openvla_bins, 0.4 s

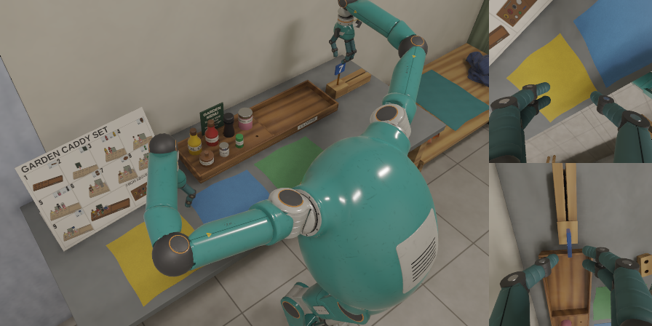R 378 -419 1807, 4 70 71, 59 56 -58, 36, tips 0 -27 145, 12 26 146, -12 26 146. L -204 116 1337, 0 66 75, 100 2 -2, 60, tips 0 39 146, 12 -38 146, -12 -38 147. Base. Camera 2074, 0 -67 -74

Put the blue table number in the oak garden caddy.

131 128 133 128 128 128 72 128 128 128 128 128 128 128 128 128 128 128 128 128 128 128 121 128 128 128 128 128 128 128 128 128 128 128 128
